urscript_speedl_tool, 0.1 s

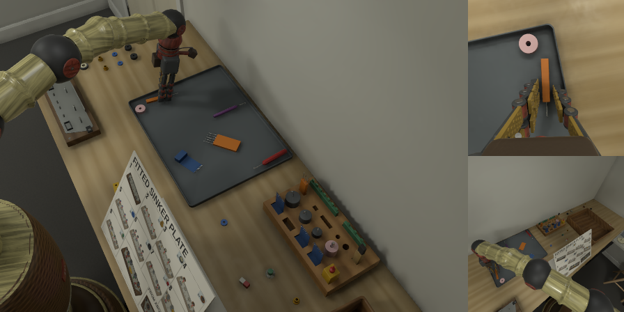R -248 1167 1102, -21 97 -8, -35 0 94, 25. Base. Camera 1196, -1 81 58, 100 1 0

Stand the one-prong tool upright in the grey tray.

speedl(in_tool([-0.003, -0.007, 0.000, 0.02, 0.02, 0.01]), a=5)
rq_move(255)
set_base([0.000, 0.000, 0.00])
